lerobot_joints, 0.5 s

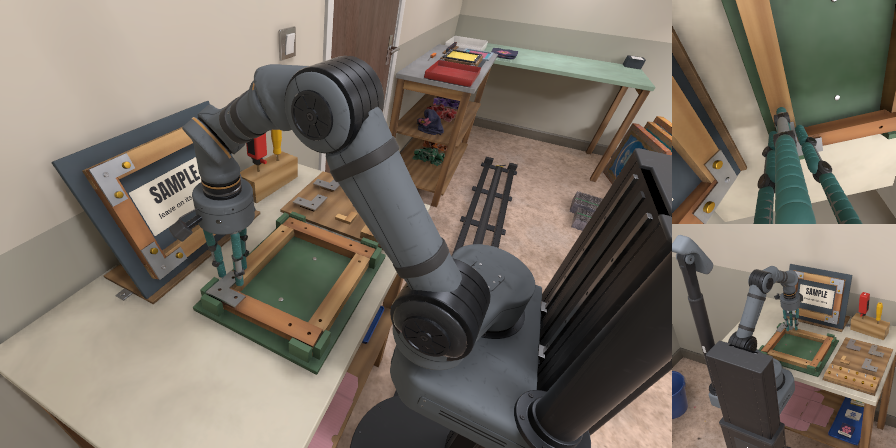R joints -69 74 32 92 -17 65 37, 513 110 42, 1 0 -100, -87 -50 -1, 36. Torso joints 700. Base. Camera 124 487 582, 32 -72 -62, -89 -46 7
{"j1.pos": -68.6, "j2.pos": 74.0, "j3.pos": 32.2, "j4.pos": 91.9, "j5.pos": -17.4, "j6.pos": 65.0, "j7.pos": 36.9, "grip.pos": 28, "t1.pos": 699.8, "forward.pos": 0.0, "left.pos": 0.0, "turn_left.pos": 0.0}

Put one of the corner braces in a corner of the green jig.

{"j1.pos": -68.7, "j2.pos": 74.2, "j3.pos": 32.8, "j4.pos": 92.2, "j5.pos": -17.0, "j6.pos": 64.0, "j7.pos": 37.1, "grip.pos": 23, "t1.pos": 700.0, "forward.pos": 0.0, "left.pos": 0.0, "turn_left.pos": 0.0}
